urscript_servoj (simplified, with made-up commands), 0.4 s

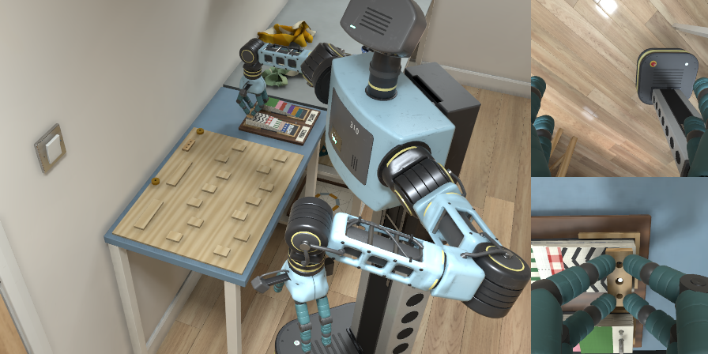R joints -49 38 59 84 60 -84 -7, 111 -663 68, 1 1 -100, 75 -66 0, 5, tips 18 -11 130, 19 11 130, -19 11 129, -19 -11 129. L joints 151 79 -131 113 107 -105 122, 384 369 397, 0 0 -100, 0 -100 0, 112, tips 19 66 131, 19 -66 131, -19 -66 131, -19 66 131. Torso joints 789. Base. Camera 676 936 1288, -27 -69 -67, -94 35 2
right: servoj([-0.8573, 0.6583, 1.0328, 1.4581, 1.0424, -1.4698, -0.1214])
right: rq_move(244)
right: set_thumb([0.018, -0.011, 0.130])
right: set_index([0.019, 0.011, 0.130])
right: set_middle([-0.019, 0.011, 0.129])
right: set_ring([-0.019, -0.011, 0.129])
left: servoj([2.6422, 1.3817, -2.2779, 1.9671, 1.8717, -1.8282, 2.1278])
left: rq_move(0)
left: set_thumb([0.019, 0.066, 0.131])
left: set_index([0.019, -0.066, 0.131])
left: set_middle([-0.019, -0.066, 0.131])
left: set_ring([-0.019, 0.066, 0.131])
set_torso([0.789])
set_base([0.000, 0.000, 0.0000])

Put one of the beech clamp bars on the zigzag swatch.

right: servoj([-0.8392, 0.6600, 1.0073, 1.4287, 1.0342, -1.4463, -0.1313])
right: rq_move(255)
right: set_thumb([0.018, -0.010, 0.129])
right: set_index([0.019, 0.008, 0.128])
right: set_middle([-0.019, 0.008, 0.128])
right: set_ring([-0.019, -0.008, 0.128])
set_base([0.000, 0.000, 0.0004])
